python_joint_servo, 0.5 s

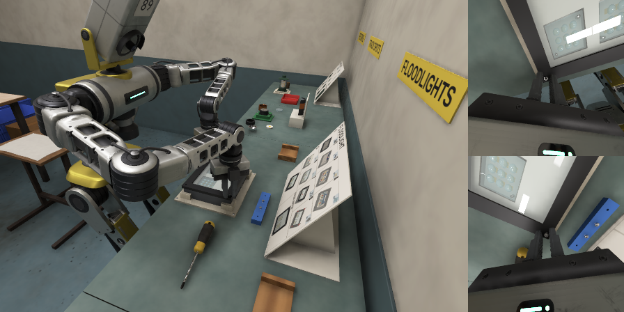R joints 80 23 -88 94 -99 89 -56, 441 -55 69, 0 0 -100, 80 60 0, 15. L joints 96 47 -110 135 -98 76 53, 294 148 70, 0 0 -100, -59 -81 0, 15. Torso joints 379. Base. Camera 613 -647 566, -23 83 -50, 96 28 4
right.servo_j([1.403, 0.405, -1.537, 1.645, -1.731, 1.550, -0.972])
right.gripper.move(0.015)
left.servo_j([1.679, 0.816, -1.914, 2.356, -1.708, 1.335, 0.917])
left.gripper.move(0.015)
torso.move(0.379)
base.move(0.000, 0.000, 0.000)

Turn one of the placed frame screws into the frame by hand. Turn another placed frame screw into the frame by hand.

right.servo_j([1.437, 0.404, -1.579, 1.644, -1.701, 1.522, -2.015])
left.servo_j([1.627, 0.826, -1.859, 2.358, -1.724, 1.374, 1.949])
